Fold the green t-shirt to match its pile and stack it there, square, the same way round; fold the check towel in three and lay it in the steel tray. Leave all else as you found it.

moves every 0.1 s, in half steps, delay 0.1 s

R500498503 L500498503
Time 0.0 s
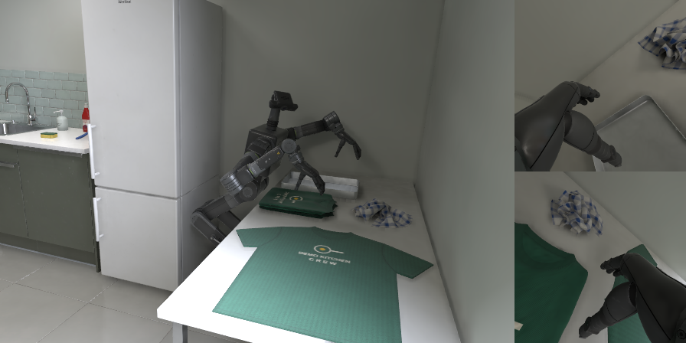C516 R565631653500600500595500468096t515488623i521606624m504606625r487607622l472604602e478627661 L629611749500600500405500532096t515512623i521394624m504394625r487393622l472396602e620577834

R498492501 L498492504
R497480502e503494500 L497480502e500504493
R497464502499500498500e504482502 L495464503499500498500e499500491
R498452504e500466503 L495452503e493492490
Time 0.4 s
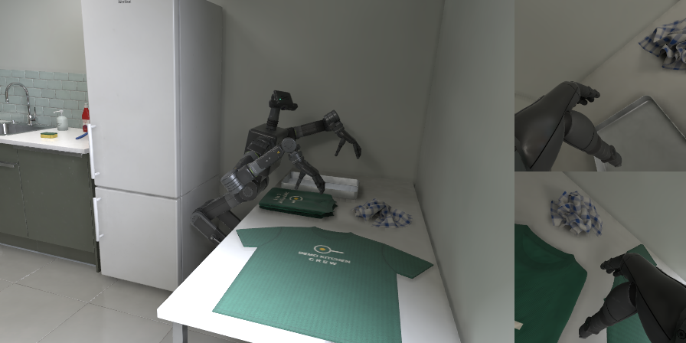C516 R565629653500600500595500468096t515488623i521606624m504606625r487607622l472604602e479627661 L628609749500600500405500532096t515512623i521394624m504394625r487393622l472396602e620578834

R496446505e498452501 L495446503e489480491
R498436504e499442498 L497438502e487474489
R500442503e497442500 L500442503e487470492
R500446500e496444501 L500448503e488468494
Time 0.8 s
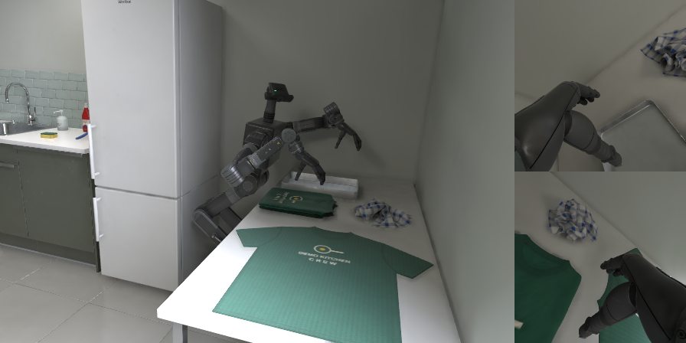C516 R564617653501600500595499468096t515488623i521606624m504606625r487607622l472604602e479618661 L628597749500600500405501532096t515512623i521394624m504394625r487393622l472396602e618574833

R500452503e494450502 L500454503e488468494
R500452503e494450502 L501454502e488470494
R500454503e494452502 L501454502e488470494
R501452502e494452502 L501454502e488468494
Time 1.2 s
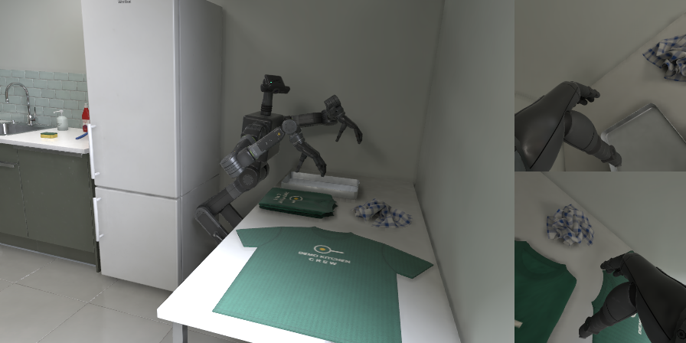C516 R564608653500600500595500468096t515488623i521606624m504606625r487607622l472604602e478607661 L628588749500600500405500532096t515512623i521394624m504394625r487393622l472396602e616568832

R500452503e497452502 L500454503e490468493
R500452503e497452502 L500454503e490470493
R500452503e498452501 L500452503e491470491
R501454502e498456501 L501458502e491474491
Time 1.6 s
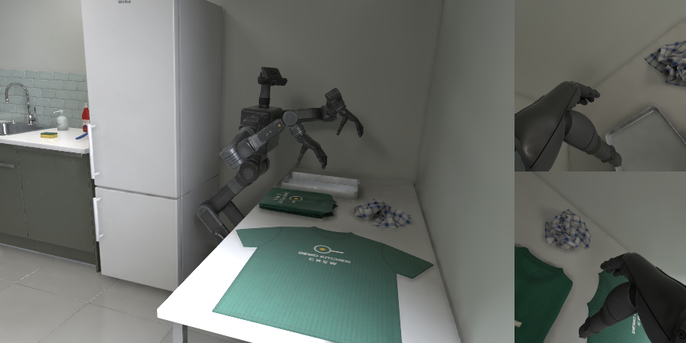C516 R564599653500600500595500469096t515488623i521606624m504606625r487607622l472604602e477596662 L628579749500600500405500532096t515512623i521394624m504394625r487393622l472396602e614562831

R501458502e501458502 L501460502e492478489
R501464502e501464504 L501464502e493484487
R501472502e502474506 L500472503e495492489
Re503490505 Le496506488
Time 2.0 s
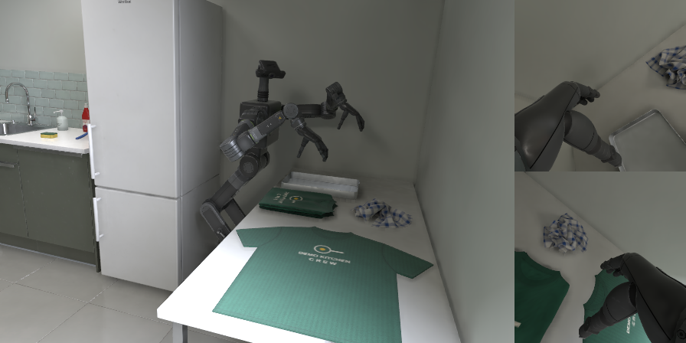C516 R565592653500600500595500468096t515488623i521606624m504606625r487607622l472604602e477588662 L628572749500600500405500532096t515512623i521394624m504394625r487393622l472396602e612557829

L500498503
L500500503501500502500
R500494503500500500500
hold
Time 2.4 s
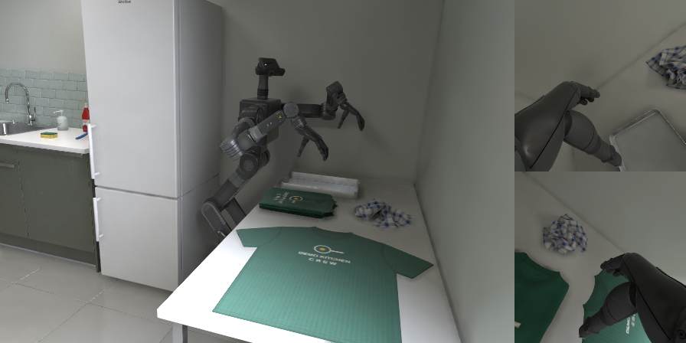C516 R565591653500600500595500468096t515488623i521606624m504606625r487607622l472604602e477587662 L628571749500600500405500532096t515512623i521394624m504394625r487393622l472396602e612558828

R498496504
hold
B500497500
B500492500
B500488500
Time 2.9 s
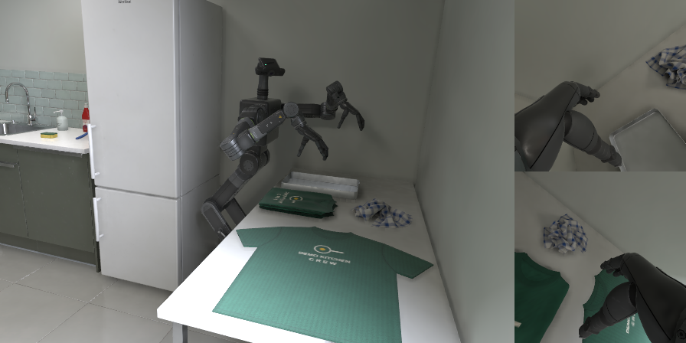C516 R565591653500600500595500468096t515488623i521606624m504606625r487607622l472604602e477586662 L628571749500600500405500532096t515512623i521394624m504394625r487393622l472396602e612558828

L498498497 B500484500
B500479500
B500475500
B500471500
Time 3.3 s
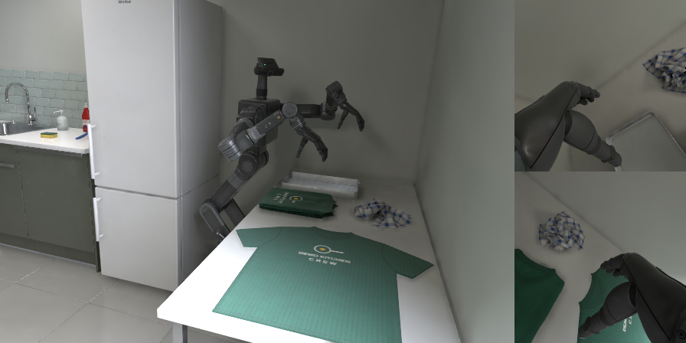C516 R563591647500600500595500468096t515488623i521606624m504606625r487607622l472604602e475587656 L626571743500600500405500532096t515512623i521394624m504394625r487393622l472396602e610558821

B500468500
B500464500
B500461500
B500458500
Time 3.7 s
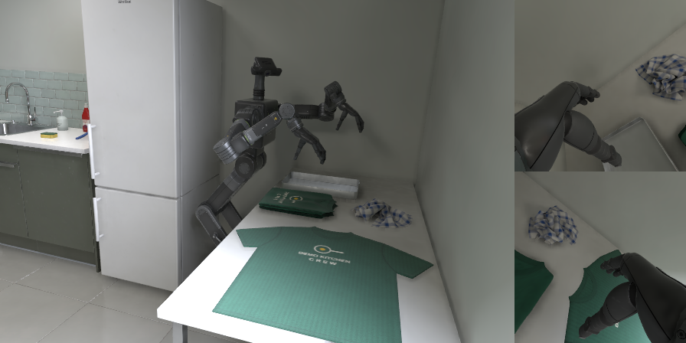C516 R559591636500600500595500468096t515488623i521606624m504606625r487607622l472604602e471587643 L623571732500600500405500532096t515512623i521394624m504394625r487393622l472396602e605558809

B500455500
B500451500
B500448500
B500445500
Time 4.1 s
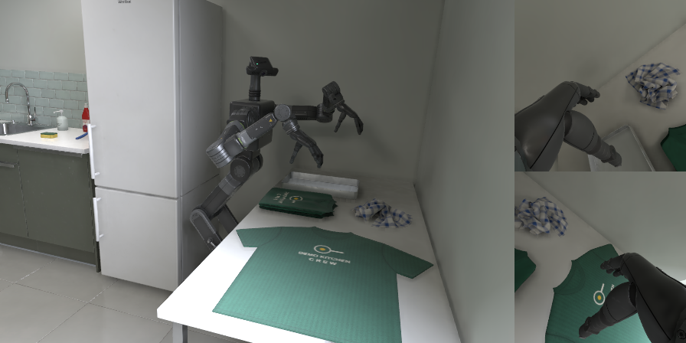C516 R552591617500600500595500468096t515488623i521606624m504606625r487607622l472604602e465586626 L616571713500600500405500532096t515512623i521394624m504394625r487393622l472396602e600558791

B500443500
B500441500
B500439500
B500439500
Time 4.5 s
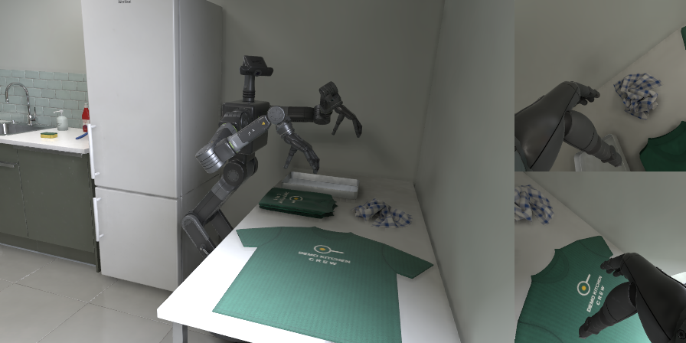C516 R545591594500600500595500468096t515488623i521606624m504606625r487607622l472604602e458586603 L609571690500600500405500532096t515512623i521394624m504394625r487393622l472396602e592558769

B500437500
B500436501
B500435501
B500435500
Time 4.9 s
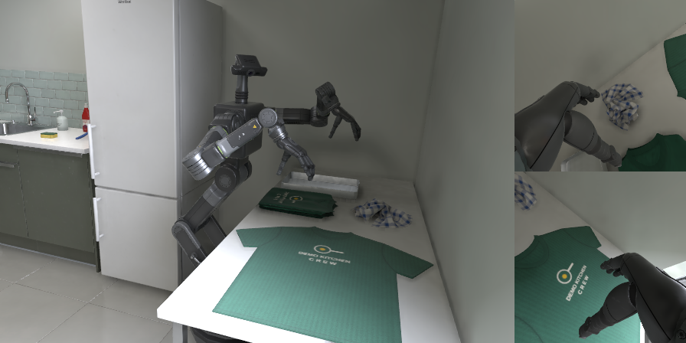C516 R537591569500600500595500469096t515488623i521606624m504606625r487607622l472604602e449586578 L600571665500600500405500531096t515512623i521394624m504394625r487393622l472396602e584558744

B500434500
B500435500
B500436500
B500436500
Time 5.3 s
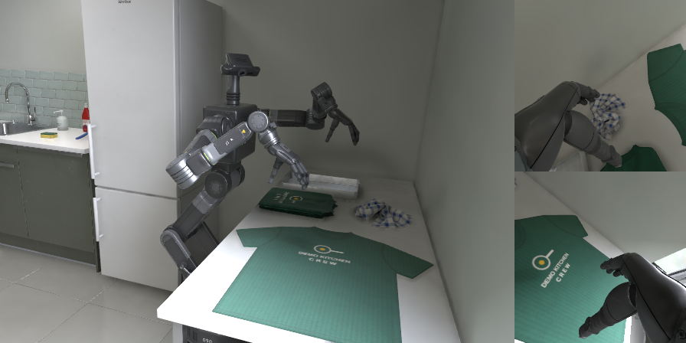C516 R528591543500600500595500469096t515488623i521606624m504606625r487607622l472604602e441586553 L592571639500600500405500531096t515512623i521394624m504394625r487393622l472396602e575558718

B500437500
B500438500
B500440500
B500442500
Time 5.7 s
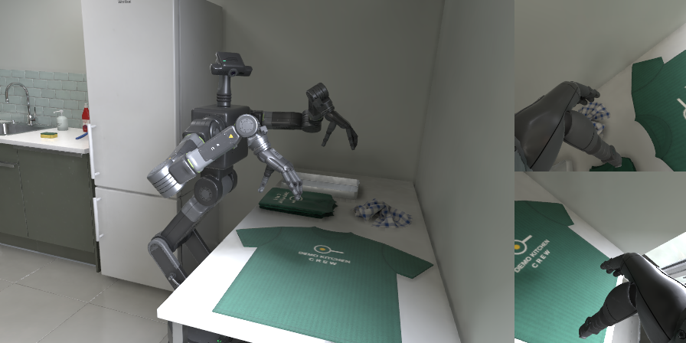C516 R520591518500600500595500469096t515488623i521606624m504606625r487607622l472604602e432586527 L583571614500600500405500531096t515512623i521394624m504394625r487393622l472396602e567558693

B500444500
B500446500
B500449500
B500451500
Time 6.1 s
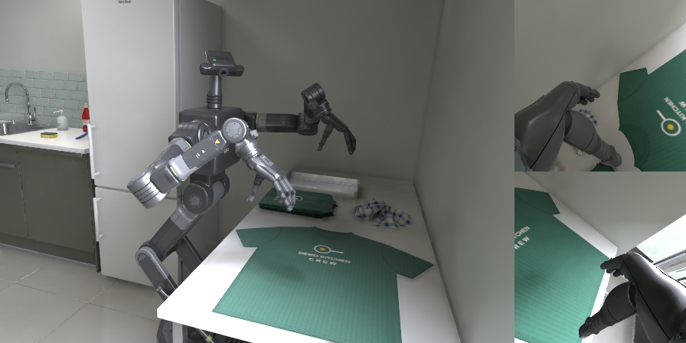C516 R512591496500600500595500469096t515488623i521606624m504606625r487607622l472604602e425586505 L576571592500600500405500531096t515512623i521394624m504394625r487393622l472396602e559558671

B500454500
B500458500
B500462500
B500465500
